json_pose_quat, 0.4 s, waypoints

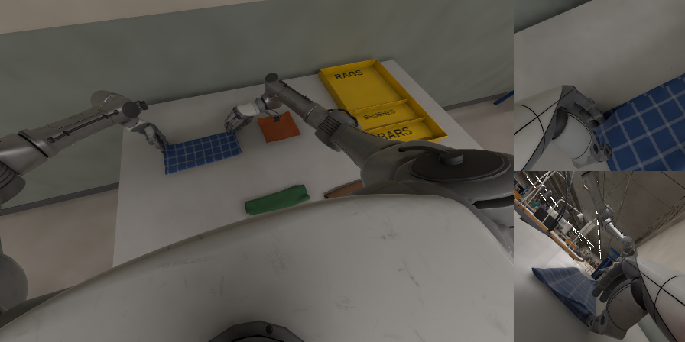R 641 -76 835, -1 64 -77, -19 75 63, 30, tips 15 28 134, 25 74 135, 7 74 135, -11 43 71. L 637 238 834, -63 -22 -75, -77 -1 64, 31, tips 15 -28 134, 25 -74 136, 7 -75 136, -11 -43 71. Base. Camera 116 -19 1462, 41 -14 -90, -31 -95 0
{"right": {"position": [0.641, -0.076, 0.835], "rotation": [0.029, -0.089, 0.935, 0.342], "gripper": 0.030, "thumb": [0.015, 0.028, 0.134], "index": [0.025, 0.074, 0.135], "middle": [0.007, 0.074, 0.135], "ring": [-0.011, 0.043, 0.071]}, "left": {"position": [0.637, 0.238, 0.834], "rotation": [0.311, 0.689, -0.633, -0.168], "gripper": 0.031, "thumb": [0.015, -0.028, 0.134], "index": [0.025, -0.074, 0.136], "middle": [0.007, -0.075, 0.136], "ring": [-0.011, -0.043, 0.071]}, "base": [0.000, 0.000, 0.000]}

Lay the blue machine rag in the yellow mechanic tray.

{"right": {"position": [0.644, -0.099, 0.852], "rotation": [0.022, -0.073, 0.947, 0.312], "thumb": [0.014, 0.028, 0.134], "middle": [0.007, 0.073, 0.135]}, "left": {"position": [0.652, 0.250, 0.850], "rotation": [0.286, 0.676, -0.659, -0.162], "gripper": 0.030, "thumb": [0.014, -0.027, 0.134], "index": [0.025, -0.074, 0.135]}}
